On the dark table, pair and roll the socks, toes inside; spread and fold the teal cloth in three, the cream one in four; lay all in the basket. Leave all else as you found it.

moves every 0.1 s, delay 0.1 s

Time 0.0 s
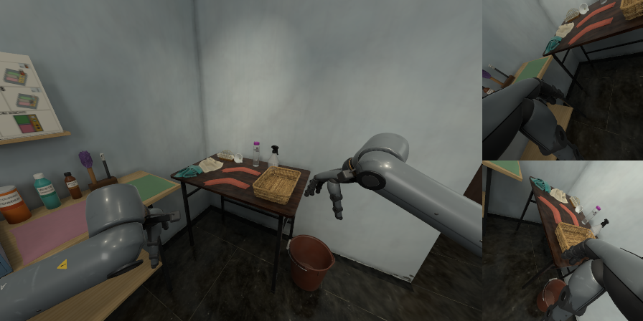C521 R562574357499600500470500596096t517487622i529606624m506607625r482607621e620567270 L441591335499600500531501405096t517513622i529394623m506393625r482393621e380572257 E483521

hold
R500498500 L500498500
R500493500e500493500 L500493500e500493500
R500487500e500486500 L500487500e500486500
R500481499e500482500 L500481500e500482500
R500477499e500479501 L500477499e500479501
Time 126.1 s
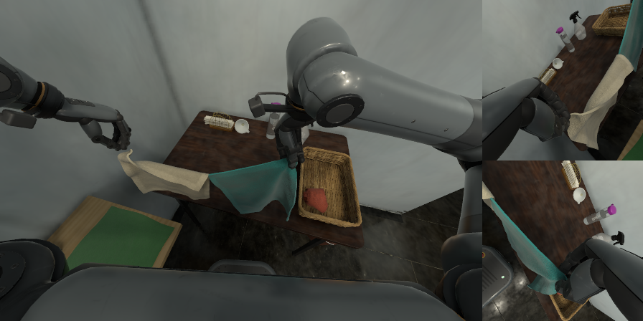C552 R527576311521585453493550586000t516541622i524556624m506558624r487553621e605549293 L417576324492599489443486419000t517455621i524445623m506445624r487448621e383514226 E503553

hold
Lt500502502i500502501m500503501r500505500
Lt500503502i500503501r500501500
Lm500501500r500499500
Lt501496499i500504498m500501499
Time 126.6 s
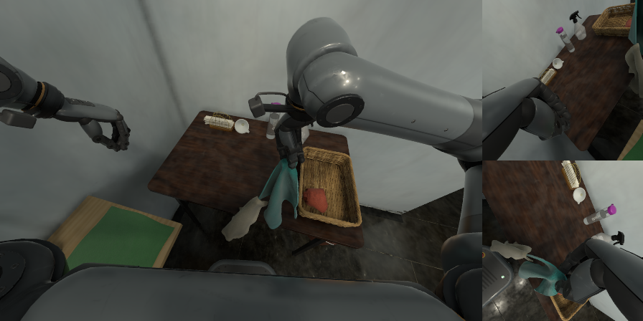C552 R527576311521585453493550586000t516541622i524556624m506558624r487553621e605549293 L417576324492599489443486419000t516457623i524445625m506447625r487451621e383514226 E503553

Lt501496499
Li500502499m500501500
hold
hold
hold
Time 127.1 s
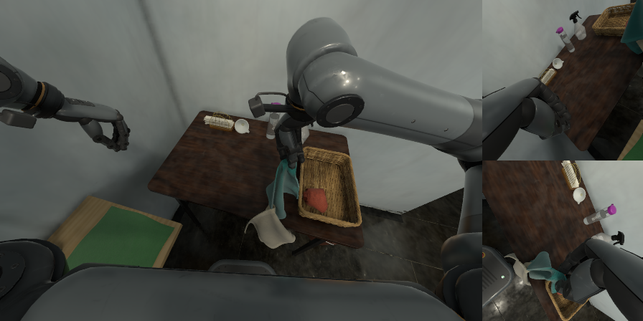C552 R527576311521585453493550586000t516541622i524556624m506558623r487553621e605549293 L417576324492599489443486419000t517457623i524446625m506447624r487448621e383514226 E503553

hold
hold
hold
hold
hold
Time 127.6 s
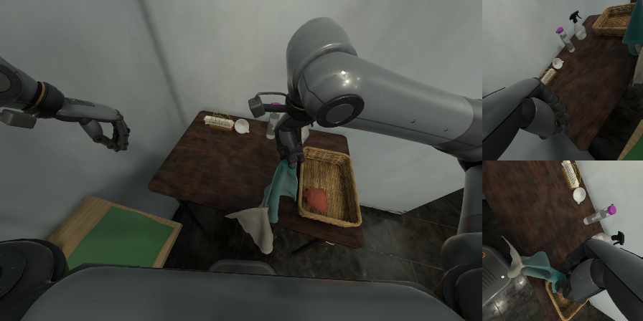C552 R527576311521585453493550586000t516541622i524556624m506558623r487553621e605549293 L417576324492599489443486419000t517457623i524446625m506447624r487448621e383514226 E503553

hold
hold
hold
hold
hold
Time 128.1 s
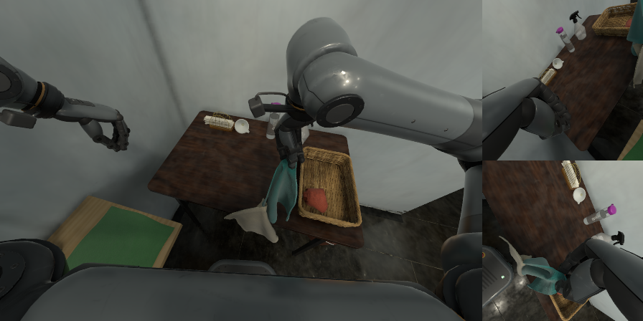C552 R527576311521585453493550586000t516541622i524556624m506558623r487553621e605549293 L417576324492599489443486419000t517457623i524446625m506447624r487448621e383514226 E503553

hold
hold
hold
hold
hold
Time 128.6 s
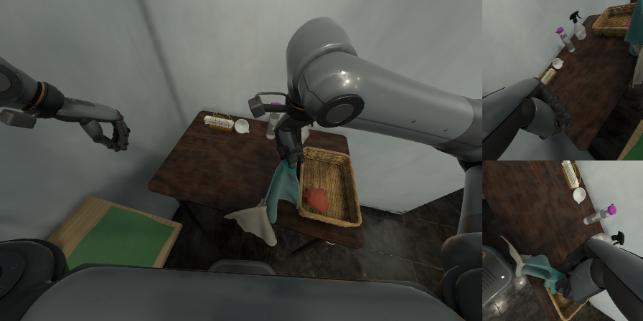C552 R527576311521585453493550586000t516541622i524556624m506558623r487553621e605549293 L417576324492599489443486419000t517457623i524446625m506447624r487448621e383514226 E503553

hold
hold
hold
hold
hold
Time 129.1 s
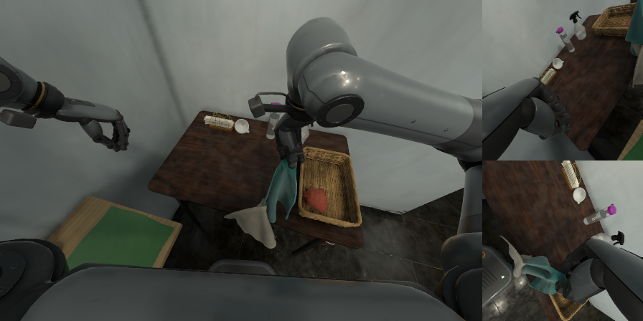C552 R527576311521585453493550586000t516541622i524556624m506558623r487553621e605549293 L417576324492599489443486419000t517457623i524446625m506447624r487448621e383514226 E503553

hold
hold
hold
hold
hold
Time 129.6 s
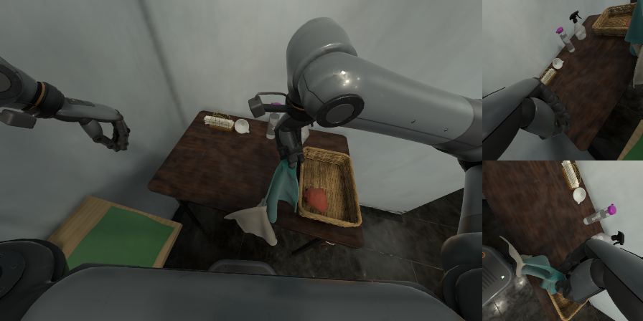C552 R527576311521585453493550586000t516541622i524556624m506558623r487553621e605549293 L417576324492599489443486419000t517457623i524446625m506447624r487448621e383514226 E503553

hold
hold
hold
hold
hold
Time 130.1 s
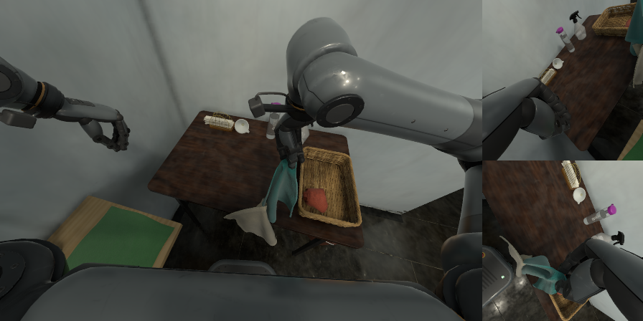C552 R527576311521585453493550586000t516541622i524556624m506558623r487553621e605549293 L417576324492599489443486419000t517457623i524446625m506447624r487448621e383514226 E503553

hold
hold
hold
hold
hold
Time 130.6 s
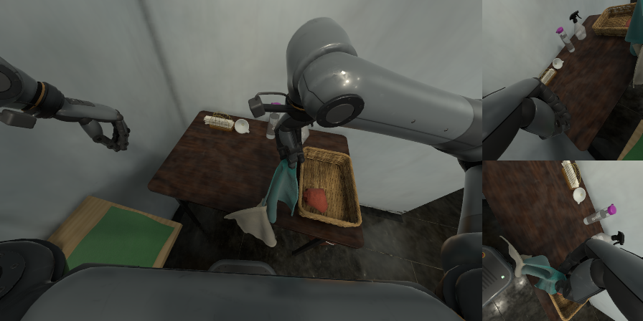C552 R527576311521585453493550586000t516541622i524556624m506558623r487553621e605549293 L417576324492599489443486419000t517457623i524446625m506447624r487448621e383514226 E503553

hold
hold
R499496500e500494501 L502502501500500499500
R499491501501500501500e502487498 L503504503
R499484503503500501500e502479497 L504507505499500498500t501499500i500502500m500500499r500499500
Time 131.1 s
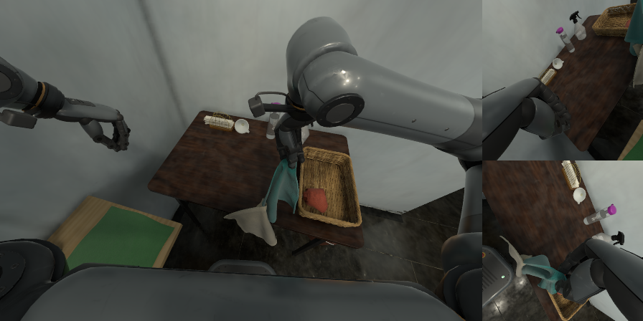C552 R527576311521585453493550586000t516541622i524556624m506558623r487553621e605548293 L417577324492599489443486419000t517457623i524446625m506447624r487448621e383514226 E503553

R499478505504500501500e501476497 L506509507499500497500t500502500i500500499m500498500r500497500
R498470507505500502500e501468494 L509512510499500496500t500507500i500496499m500495500r499494500
R497463508505500503500e501463491 L511515513498500495500t500504500i500498499m500498500r500497500
R496458509506500503500e500459488 L513518515498500495500t500507500i501495500m500495500r499494500
R496455509507500503500e498457485 L514519516498500494500t500504500m500497500r500497500
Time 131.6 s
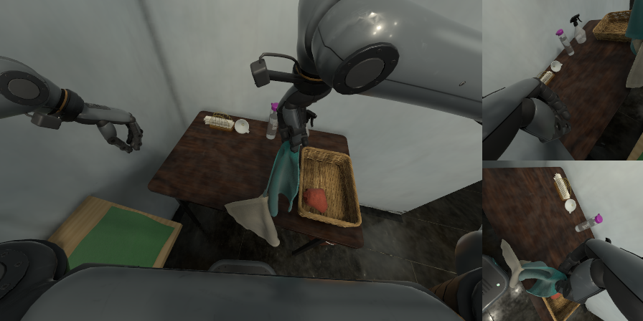C552 R526560314518590460491542590000t516541622i524556624m506558624r487553621e605528289 L422584330500599485442488420002t517462623i524444624m506444624r487444621e379517237 E503553

R497454510508500503500e497461484 L513519516498500494500t500505500i500495500m500495500r500495500
R497454511508500503500e495473490 L513520516498501494500
R495458514507500504500e492484499 L514519516498501494500t500504500i500496500m500496500r500496500
R494461518507500504500e491486501 L515519517498500494500r500497500
R493464521507499504500e490487503 L514520517498500494500t500504500i500496500m500496500r500496500
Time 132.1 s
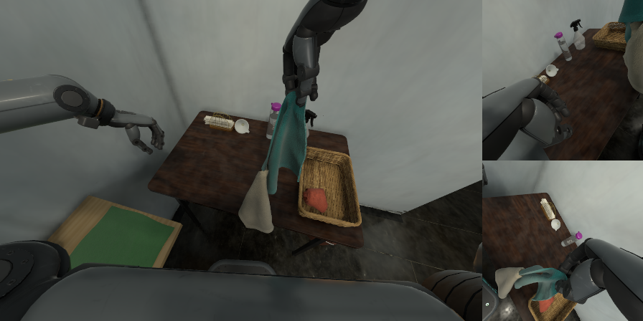C552 R523535321512596474489528595000t516542622i524557624m506558624r487553621e602514285 L430595339511598481440491421015t516469623i525437624m506437624r486437621e375525252 E503553

R491467523508499504500e488491506 L514520516498500494500
R490470527508499504500e487494509 L514519516498500494500t500504500i500496500m500496500r500496500
R490473529508499504500e486495510 L514519516498501494500
R490476528507499504500e487495509 L513519516498501494500t500504500i500496500m500496500r500496500
R491479526506499504500 L514520516498500494500
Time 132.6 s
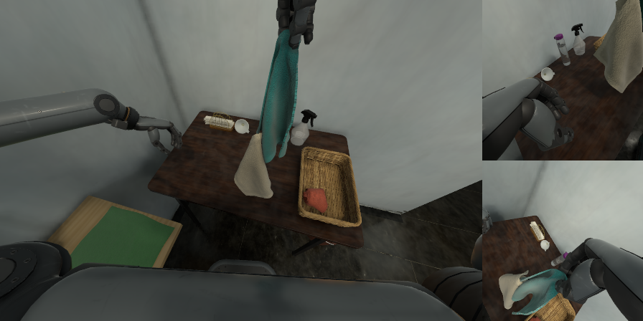C552 R518518336505599488485513598000t516542622i524557624m506558624r487553621e595510290 L438606348521595476438494422025t516474623i525432624m506432624r486432621e375536266 E503553

R492482523506499503500 L514519516498500494500t500504500i500497500m500497500r500497500
R493486520506499502500 L514519516498501494500i500497500m500497500r500497500
R494490516504499502500 L514519516498501494500t501504500i500497500m500497500r500497500
R495492514503500501500 L514519516498500494500i500497500m500497500r500497500
R495495511503500501500 L512517514498500495500t500503500i500497500m500497500r500497500
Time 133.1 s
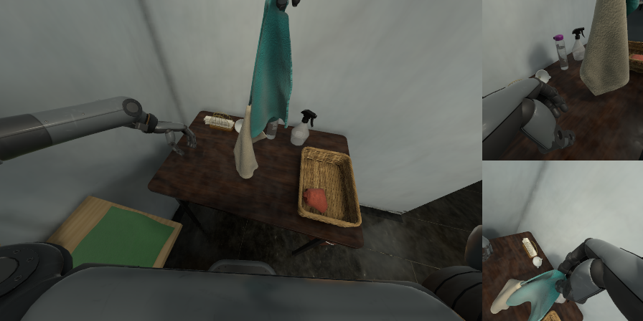C552 R514511347501600496483504598000t517542622i524557624m506558624r487553621e590509293 L446616356531591472436497423034t516478623i526428624m506428624r485428621e378545276 E503553

R496496508503500501500 L511515512498501495500t500503500i500497500m500497500r500497500
R497498506 L509512510498501496500
R498498505501500500500 L507510509499500497500
R499499503501500500500 L504506505
hold
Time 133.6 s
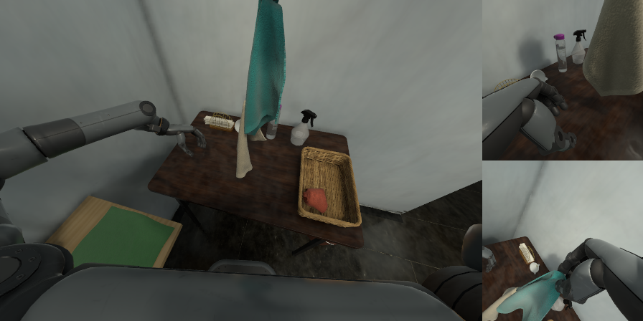C553 R511509352500600500483500599000t517542622i524557624m506558624r487553621e587508295 L452624363538587468435500424041t517482623i526424624m506424624r485424621e382555284 E503553

R500499499
hold
hold
hold
hold
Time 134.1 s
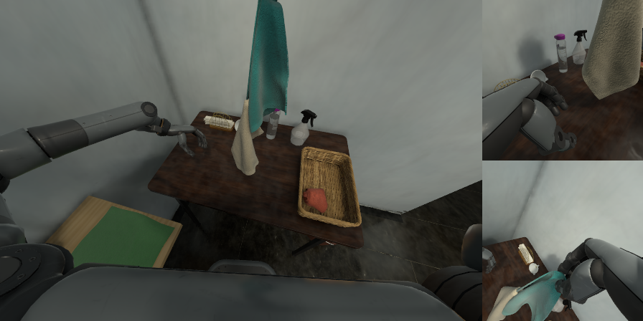C552 R511509352500600500483500599000t517542622i524557624m506558624r487553621e587508295 L452625363538587468436500423041t517482623i526424624m506424624r485424621e382555284 E503553

hold
hold
hold
hold
hold
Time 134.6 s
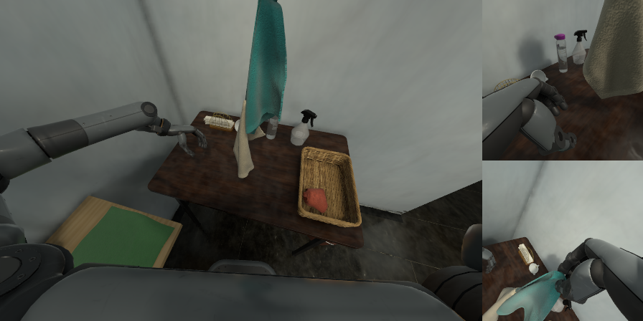C552 R511509352500600500483500599000t517542622i524557624m506558624r487553621e587508295 L452625363538587468436500423041t517482623i526424624m506424624r485424621e382555284 E503553

hold
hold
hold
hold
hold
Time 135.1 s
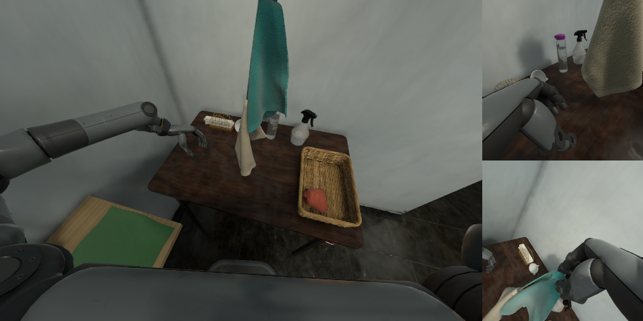C552 R511509352500600500483500599000t517542622i524557624m506558624r487553621e587508295 L452625363538587468436500423041t517482623i526424624m506424624r485424621e382555284 E503553

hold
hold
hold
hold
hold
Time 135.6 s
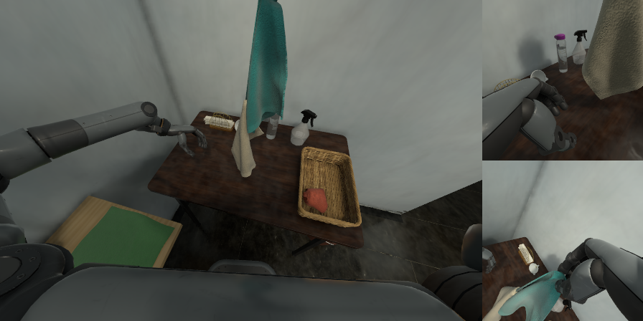C552 R511509352500600500483500599000t517542622i524557624m506558624r487553621e587508295 L452625363538587468436500423041t517482623i526424624m506424624r485424621e382555284 E503553

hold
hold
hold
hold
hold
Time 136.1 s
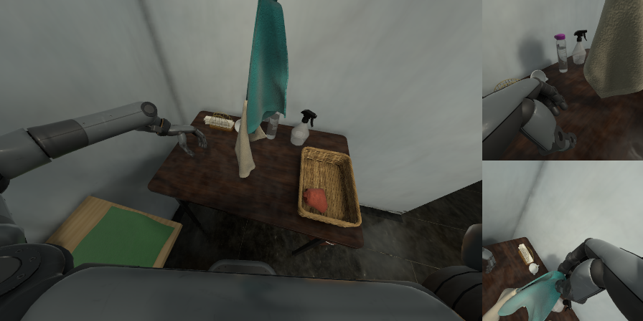C552 R511509352500600500483500599000t517542622i524557624m506558624r487553621e587508295 L452625363538587468436500423041t517482623i526424624m506424624r485424621e382555284 E503553

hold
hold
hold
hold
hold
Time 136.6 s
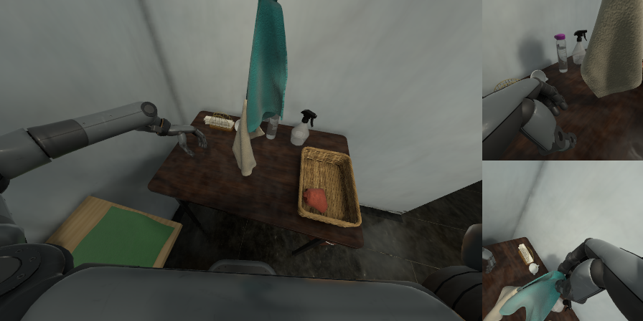C552 R511509352500600500483500599000t517542622i524557624m506558624r487553621e587508295 L452625363538587468436500423041t517482623i526424624m506424624r485424621e382555284 E503553

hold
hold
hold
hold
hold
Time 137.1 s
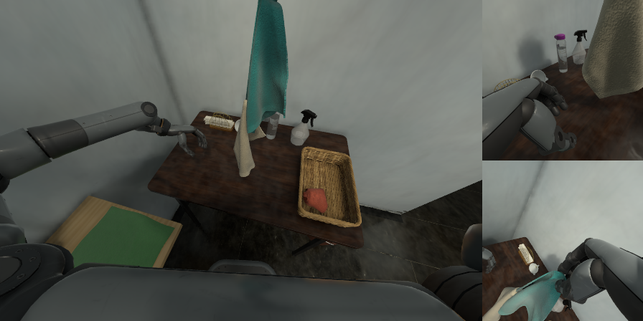C552 R511509352500600500483500599000t517542622i524557624m506558624r487553621e587508295 L452625363538587468436500423041t517482623i526424624m506424624r485424621e382555284 E503553

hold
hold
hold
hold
R500500499500499500500 L501499501
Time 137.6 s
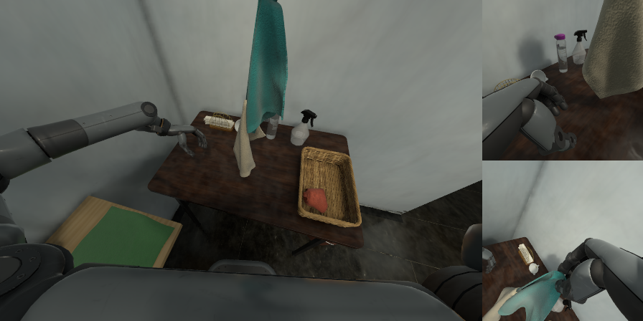C552 R511509352500600500483500599000t517542622i524557624m506558624r487553621e587508295 L452625363538587468436500423041t517482623i526424624m506424624r485424621e382555284 E503553

R500500499500497500500 L502499501499500499500
R500499500500495500500 L504500501
R500499500500494500500 L505500501499500498500t500501500
R500500500500492500500 L506499502498501497500
R501500500500490500500 L507499502497501497500m500499500r500499500
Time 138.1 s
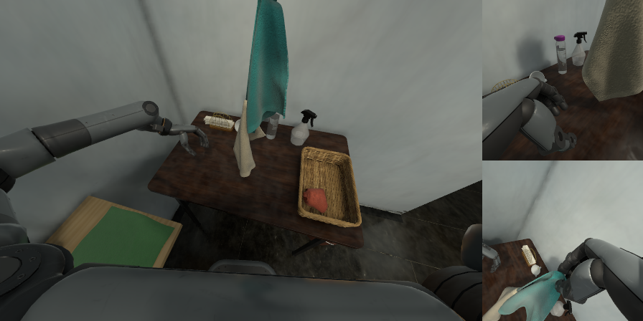C552 R511509352500600500473500596000t517542622i524557624m506558624r487553621e588509295 L454624364541585466435500424042t517482623i526424624m506424624r485424621e384557286 E503553

R501500500500487500500 L510500503497501497500
R500500500500485500500 L511499503497500496500t500501500i500499500
R500500500500484501500 L512499503496500495500
R500499500500484501500 L512499504496501495500
R500499500500484500500e502503500 L512499504496501496500
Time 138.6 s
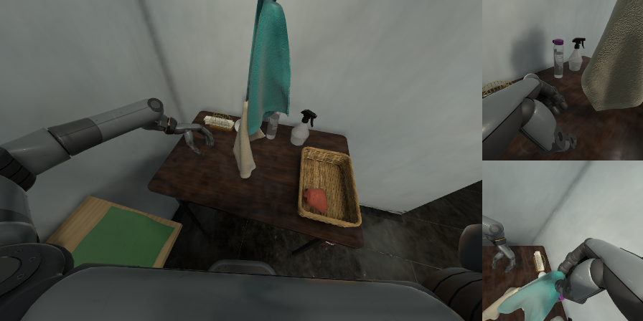C552 R511509352500600500450499587000t517542622i524557624m506557623r487553621e590512295 L460624365546579460435500424043t517483623i526423624m506423624r485423621e386560289 E503553

R500500499499484500500 L512499504496501496500m500499500r500499500
R500500499499484500500 L512499503496500495500e508505508
R500500500500483500500 L513499503496500495500t500501500i500499500e509504509
R500500500500483500500 L513499504496501495500
R500499500500484500500 L512500504496501495500
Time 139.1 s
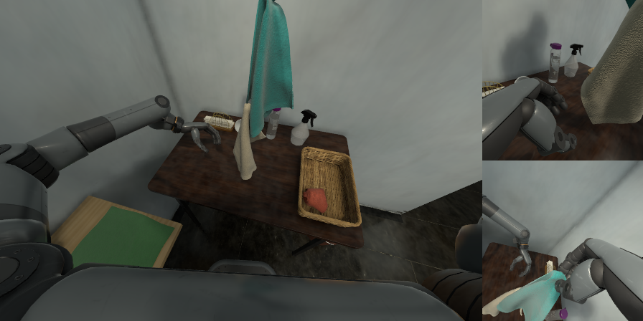C552 R511509352500600500425500567000t517542622i524557624m506557623r487553621e590515297 L467623367552572454434500425044t517484623i526423624m506422624r485422621e391564294 E503553

R500500500500484500500 L512500504496500496500
R500499500500483500500 L512499503495500496500t500501500m500499500r500499500
R500499499500483500500 L512499503496501495500
R500500499499484500500 L512499504496501495500i500499500
R500500500499485500500m500499500 L512500504496500496500
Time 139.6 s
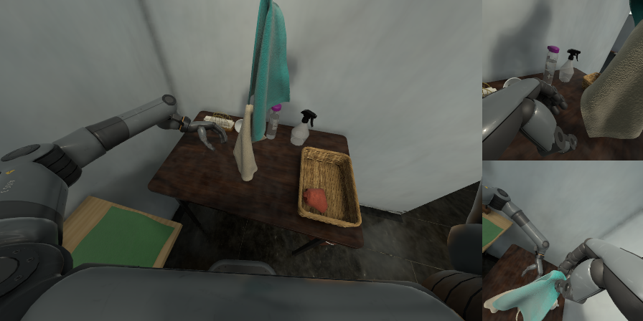C552 R511509352500600500408500540000t517542622i524557624m506557623r487553621e587517300 L474623369558563447432500426046t517485623i526423624m506422624r485422621e397568298 E503553

R500500500500485500500 L511499503496500496500
R500500500500487500500 L510499502497501496500
R500499499500489500500 L508499502497501497500t500501500r500499500
R500499499500490500500 L508500502498500498500
R500499500500492500500 L507500502498500498500
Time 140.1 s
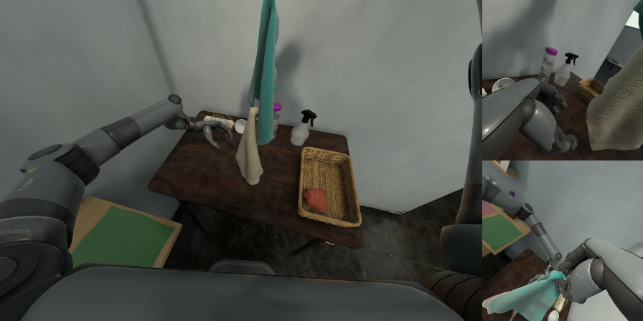C553 R511509352500600500401500515000t517542622i524557624m506557623r487553621e583519303 L479622370561555443432500427047t517485623i526422624m506421624r485421621e403572302 E503553

R500500500500495500500
hold
hold
hold
hold
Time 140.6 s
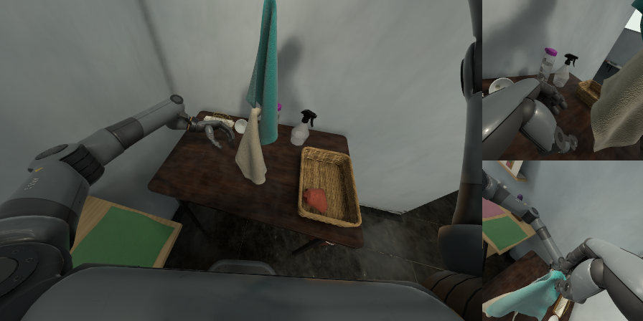C552 R511509352500600500400500509000t518542622i524557624m506557623r487553621e581519304 L481622371562553442432500427047t516485623i526422624m506421624r485421621e405573303 E503553

hold
hold
hold
hold
hold
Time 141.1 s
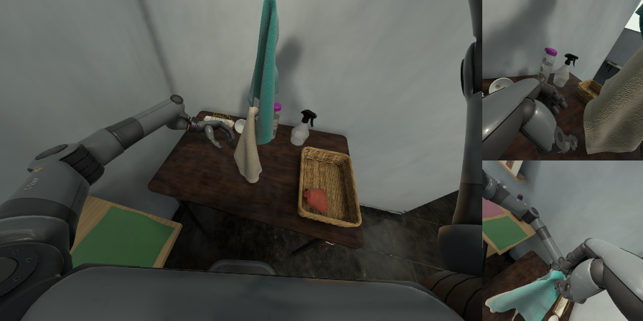C552 R511509352500600500400500509000t518542622i524557624m506557623r487553621e581519303 L481622371562553442432500427047t516485623i526422624m506421624r485421621e405573302 E503553

hold
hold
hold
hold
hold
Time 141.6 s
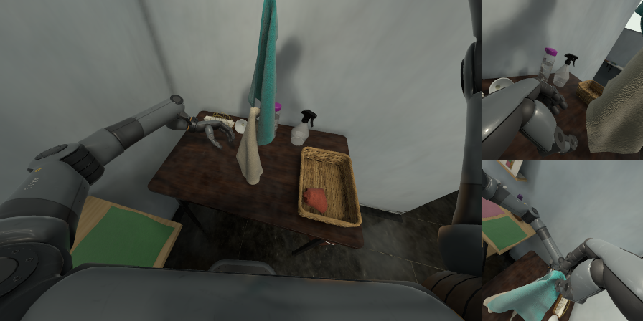C552 R511509352500600500400500509000t518542622i524557624m506557623r487553621e581519303 L481622371562553442432500427047t516485623i526422624m506421624r485421621e405573302 E503553

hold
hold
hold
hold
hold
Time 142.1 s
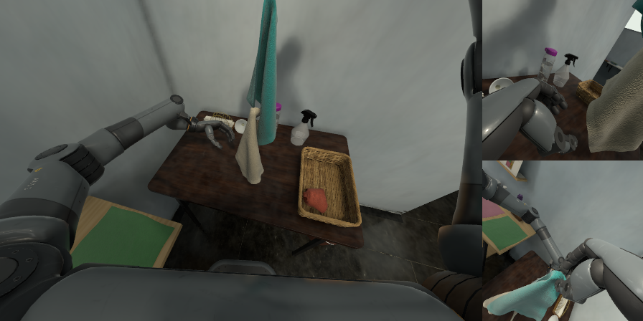C552 R511509352500600500400500509000t518542622i524557624m506557623r487553621e581519303 L481622371562553442432500427047t516485623i526422624m506421624r485421621e405573302 E503553

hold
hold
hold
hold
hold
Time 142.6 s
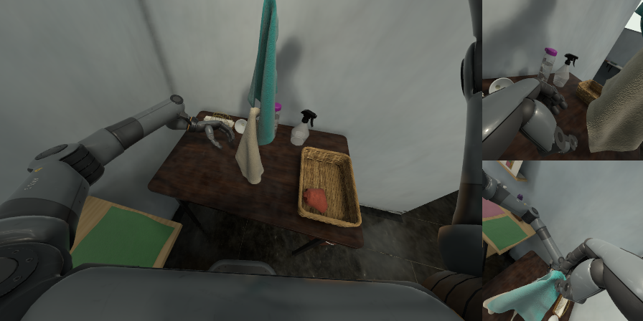C552 R511509352500600500400500509000t518542622i524557624m506557623r487553621e581519303 L481622371562553442432500427047t516485623i526422624m506421624r485421621e405573302 E503553

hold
R500498499 L501499499
R499497497 L501499498500501499500
R499496495500501501500 L502499497499503499500
R499495494 L503499496499504499500
